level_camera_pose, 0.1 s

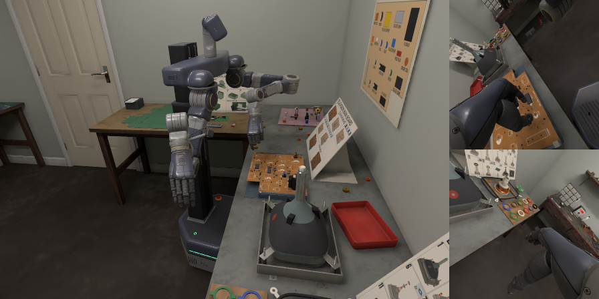R -144 526 720, 0 100 0, 15 0 -99, 96, tips 15 -12 123, 21 106 124, 4 106 125, -13 107 122, -28 104 102. L 106 584 1162, 8 99 9, 18 -10 98, 15, tips 15 -26 124, 15 -68 125, 7 -44 74, -10 -40 66, -21 -39 59. Base. Camera 1443, -3 46 89, 100 6 0
R464631430500600500515500401096t500500500i500500500m500500500r500500500l500500500 L527646541508599509518490598015t500500500i500500500m500500500r500500500l500500500 B500500500

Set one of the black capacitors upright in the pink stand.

R463632430500600500515500401096 L526646540509599509518490598015t500499500r500500499 B491474500
